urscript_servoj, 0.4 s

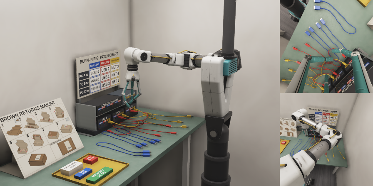R joints 79 38 -75 111 84 -101 66, 552 -123 198, 0 0 -100, 100 8 0, 84, tips 0 21 186, 25 14 199, -83 48 200. Torso joints 417. Base. Camera -510 1583 781, 50 -83 -25, -86 -51 0
servoj([1.3868, 0.6692, -1.3152, 1.9300, 1.4695, -1.7544, 1.1517])
rq_move(132)
set_thumb([0.000, 0.021, 0.186])
set_index([0.025, 0.014, 0.199])
set_middle([-0.083, 0.048, 0.200])
set_torso([0.417])
set_base([0.000, 0.000, 0.0000])

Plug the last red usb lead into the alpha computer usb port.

servoj([1.3429, 0.6596, -1.3351, 1.8665, 1.4305, -1.6851, 0.8818])
set_thumb([0.000, 0.022, 0.186])
